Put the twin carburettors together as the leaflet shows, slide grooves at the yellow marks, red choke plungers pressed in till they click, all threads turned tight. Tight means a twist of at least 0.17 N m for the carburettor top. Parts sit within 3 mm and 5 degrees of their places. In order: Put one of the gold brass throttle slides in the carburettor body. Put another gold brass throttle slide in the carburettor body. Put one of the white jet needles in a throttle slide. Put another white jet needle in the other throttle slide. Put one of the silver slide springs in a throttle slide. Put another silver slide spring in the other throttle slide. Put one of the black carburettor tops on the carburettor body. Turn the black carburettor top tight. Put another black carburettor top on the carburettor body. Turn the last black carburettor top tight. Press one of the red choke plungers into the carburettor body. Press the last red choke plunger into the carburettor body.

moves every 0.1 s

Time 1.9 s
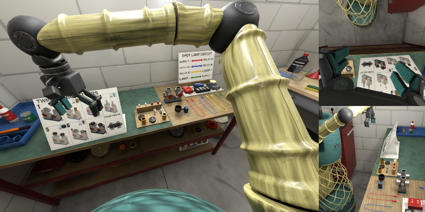C539 R428564326500600500400500505112e547503342

R500500500500500500460
R503502504500500500460
R508506511500500500460
R516512520500500500460
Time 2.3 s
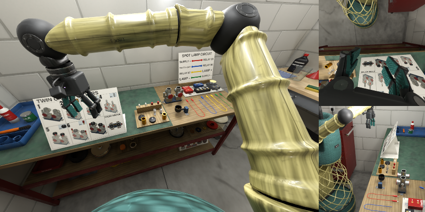C539 R430566330500600500400500505072e549504343

R522517528500500501479
R526520533
R527521535
R527521535
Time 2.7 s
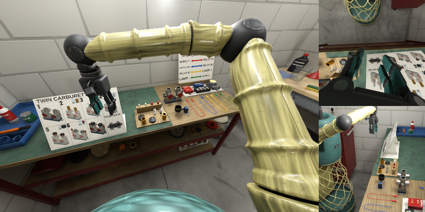C539 R441575344499600500400499505050e560511347

R528521536
R528522537
R528521536
R528521536
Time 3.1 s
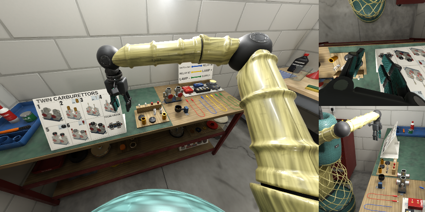C539 R454584360499600500400499505050e572519350

R528521536
R528523536
R527523535
R524523531
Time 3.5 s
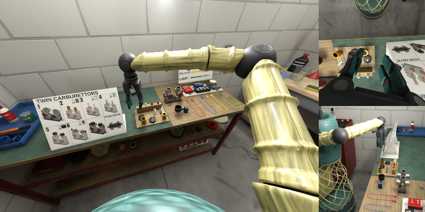C539 R466594376499600499400499505050e582527352

R518523523
R510522514501500499500
R504517506
R501512501
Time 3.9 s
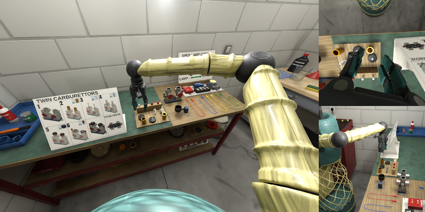C539 R470603381500600500400500505050e586532353

R500508499
R500504499
R500502500
R500501500
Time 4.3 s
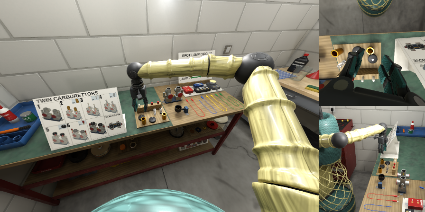C539 R470605381500600500400500505050e586533353

hold
hold
R501513500
R503526500
R504532501
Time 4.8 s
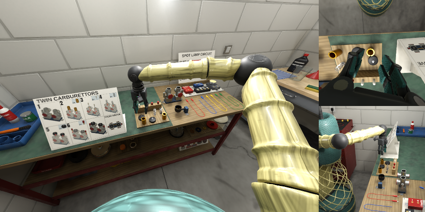C539 R470611381500600500400500505050e586536354

R504529501
R502524500
R500517499
R500511499
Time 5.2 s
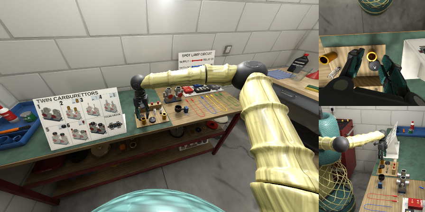C539 R471621381500600500400500505050e587541356

R500507500
R500503500
R500502500
hold
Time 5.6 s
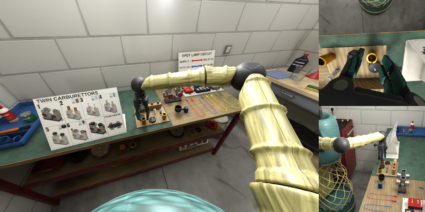C539 R472623381500600500400500505050e587542356

hold
hold
R499503499
R499507499
R500511500
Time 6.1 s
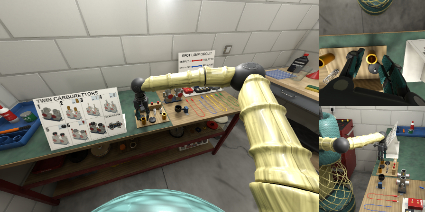C539 R471625381500600500400500505050e586543356

R500512500
R500510500
R500507500
R500504500
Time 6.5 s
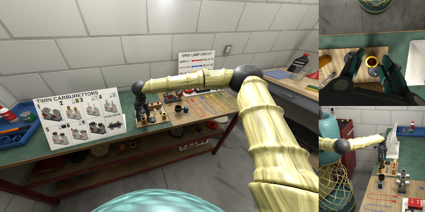C539 R472629381500600500400500505050e586545357

R500502500
hold
R500500500500500500476
hold
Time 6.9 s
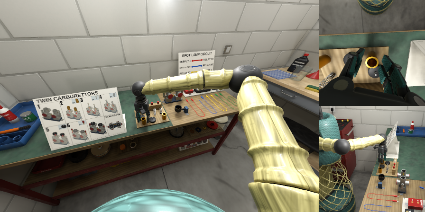C539 R472630381500600500400500505046e586545357

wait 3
R499500500500500500496
hold
hold
R500500499
R500495499
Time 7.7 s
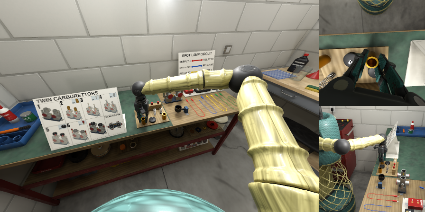C539 R472630381500600500400500505029e586545357

R500486500
R501473501500503500500
R503462503500508500500
R510460511500512500500
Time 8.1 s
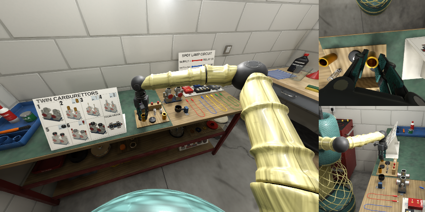C539 R472620382500600500401500510029e587540355

R520467522500516500500
R528476531500519500500
R531482534500520500500
R532485535500520500500
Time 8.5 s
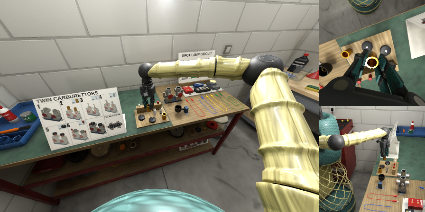C539 R483608394500600500407500537029e594534351

R532486535500519500500
R532486535500519500500
R532486536500519500500e511499495
R532486535501520499500e509499496
